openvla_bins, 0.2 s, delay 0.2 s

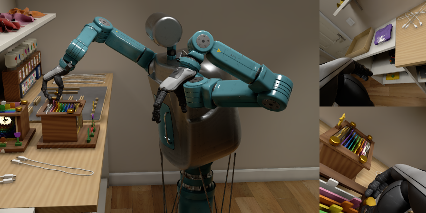R -433 -39 1753, -1 96 29, -97 -7 21, 20, tips 14 29 124, 24 59 124, 7 67 125. L 32 20 1262, 0 95 30, 73 -20 65, 96, tips 15 12 123, 21 -106 124, 4 -106 125. Base. Camera 638, 1 -96 -30

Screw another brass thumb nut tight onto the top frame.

128 128 127 128 75 110 65 128 127 128 128 128 128 128 126 127 128 128 128 128 128 128 255 128 128 128 128 128 128 128 128 128 128 128 128
